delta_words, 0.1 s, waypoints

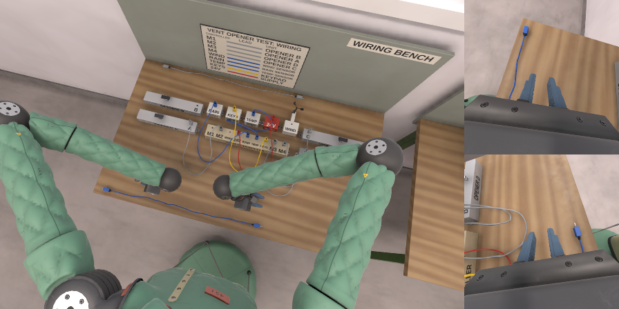R 109 1174 139, 66 74 -15, -23 0 -97, 25. L -363 1176 231, -65 75 15, 23 0 97, 25. Base. Camera 1265, 0 96 28, 100 0 0

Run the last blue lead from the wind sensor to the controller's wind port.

R left 50 down 30 near 60 tipnear 2 ccw 1 tipright 8 L left 100 down 30 near 30 tipaway 2 tipleft 8 B500500500
